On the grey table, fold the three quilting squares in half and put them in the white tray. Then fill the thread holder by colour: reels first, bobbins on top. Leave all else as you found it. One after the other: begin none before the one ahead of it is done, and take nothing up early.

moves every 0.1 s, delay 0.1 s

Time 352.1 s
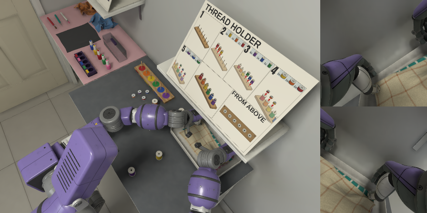C556 R581758363527595517580468551028t515526624i521568625m504568625r488569622e525736271 L556759404530593519421536450030t515476625i521431626m504431626r488430622e447733390

R500490500500500501500t500499500 L499491500
R498490499499500502500t500498500i500501500m500501500r500501500 L498490499499500501500t500502500i500498500m500498500r500498500
R496490497 L496489497499500502500r500499500
R492489494499500502500t500497500i500503500m500503500r500503500 L492488494498500503500t500503500i500498500m500498500r500498500
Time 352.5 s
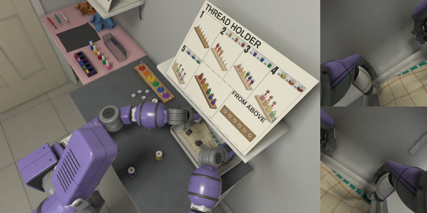C556 R580754363526595516580470551030t515524624i521569625m504569626r487570622e525734272 L555754404529594518421534450033t515477625i521429626m504429626r488429622e448731390

R489488492498500503500 L488487492498500504500
R487488490498500503500t500496500i500504500m500504500r500504500 L485487491497500505500t500503500i500497500m500497500r500497500
R486489490498500503500 L484487490497500505500
R487490490498500503500t500495500i500504500m500504500r500504500 L486489489497500504500t500504500i500496500m500496500r500496500e493489504
